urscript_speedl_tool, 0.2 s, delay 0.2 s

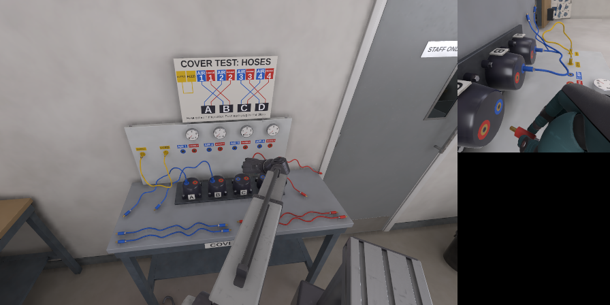R 98 689 825, -6 62 78, -100 -6 -4, 0, tips 21 40 121, 16 61 122, 6 34 81, -8 30 76, -16 28 69. Base. Head -64 35. Camera 1696, 0 58 82, 100 0 0

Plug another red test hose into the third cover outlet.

speedl(in_tool([0.008, 0.000, 0.013, -0.01, -0.05, -0.07]), a=5)
rq_move(255)
set_thumb([0.000, 0.000, 0.000])
set_index([0.000, 0.000, 0.000])
set_middle([0.000, 0.000, 0.000])
set_ring([0.000, 0.000, 0.000])
set_little([0.000, 0.000, 0.000])
set_base([0.000, 0.000, 0.00])
set_head([0.00, 0.00])
